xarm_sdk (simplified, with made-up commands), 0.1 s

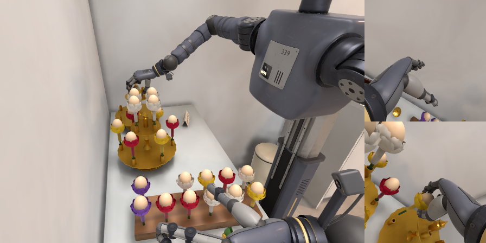R 514 -458 265, 40 -15 -90, 92 7 39, 47, tips 15 16 124, 24 78 126, 6 77 125, -10 41 59, -22 41 54. L 479 322 407, 54 -83 -16, -84 -53 -10, 96, tips 15 12 123, 21 -106 124, 4 -106 125, -13 -107 122, -28 -104 102. Base. Camera 554 507 691, -24 -81 -53, -96 26 3
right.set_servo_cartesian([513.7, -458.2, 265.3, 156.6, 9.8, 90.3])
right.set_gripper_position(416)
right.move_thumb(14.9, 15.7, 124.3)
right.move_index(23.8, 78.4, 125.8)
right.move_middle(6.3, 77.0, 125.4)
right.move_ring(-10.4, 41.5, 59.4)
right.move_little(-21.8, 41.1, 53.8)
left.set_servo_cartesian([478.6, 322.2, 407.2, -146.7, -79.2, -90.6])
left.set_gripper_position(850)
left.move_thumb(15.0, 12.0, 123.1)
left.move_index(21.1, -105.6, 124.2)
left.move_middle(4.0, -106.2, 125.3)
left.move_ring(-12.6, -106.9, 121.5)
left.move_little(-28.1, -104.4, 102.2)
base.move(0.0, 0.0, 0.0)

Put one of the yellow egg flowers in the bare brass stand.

right.set_servo_cartesian([510.9, -459.7, 245.2, 156.7, 9.8, 89.5])
right.set_gripper_position(286)
right.move_thumb(15.4, 20.2, 124.4)
right.move_index(23.6, 75.4, 125.6)
right.move_middle(6.2, 74.9, 125.0)
right.move_ring(-10.6, 41.7, 59.3)
right.move_little(-21.0, 40.2, 54.4)
left.set_servo_cartesian([478.8, 322.4, 407.1, -146.6, -79.3, -90.7])
base.move(-0.1, 0.0, 0.0)
